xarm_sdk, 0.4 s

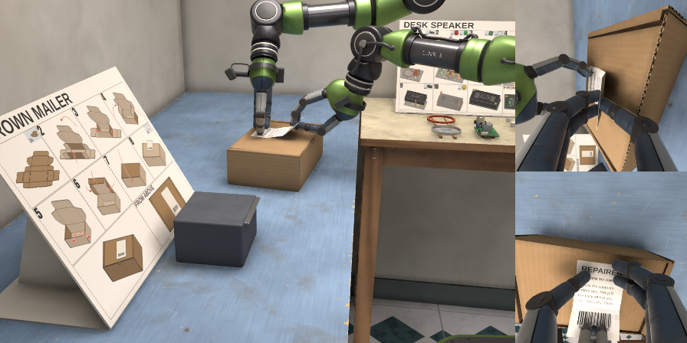R 683 -117 896, 5 -2 -100, -1 -100 2, 30, tips 0 -23 145, 12 24 147, -12 24 146. L 597 -96 908, 82 -21 -53, -51 13 -85, 0, tips 0 5 144, 12 -6 146, -12 -7 146. Base. Camera 627 1125 1252, 5 -93 -35, -100 -5 -1
right.set_servo_cartesian([682.9, -116.7, 896.0, 178.6, -2.6, -0.6])
right.set_gripper_position(202)
right.move_thumb(0.0, -23.4, 144.7)
right.move_index(11.5, 23.6, 146.7)
right.move_middle(-11.5, 23.8, 146.5)
left.set_servo_cartesian([597.1, -95.7, 907.8, -121.8, -0.1, -104.3])
left.set_gripper_position(0)
left.move_thumb(0.0, 4.6, 143.9)
left.move_index(11.5, -6.4, 146.1)
left.move_middle(-11.5, -6.5, 146.3)
base.move(0.0, 0.0, 0.0)

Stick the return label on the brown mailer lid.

right.set_servo_cartesian([682.0, -118.2, 890.0, 178.1, -2.5, -0.7])
right.set_gripper_position(229)
right.move_thumb(0.0, -27.4, 146.7)
right.move_index(11.5, 23.4, 146.7)
right.move_middle(-11.5, 24.3, 146.5)
left.set_servo_cartesian([599.2, -96.4, 911.0, -121.9, -0.1, -104.3])
left.move_thumb(0.0, 5.7, 144.2)
left.move_index(11.5, -7.5, 146.1)
left.move_middle(-11.5, -7.7, 146.3)
base.move(0.0, 0.1, 0.0)
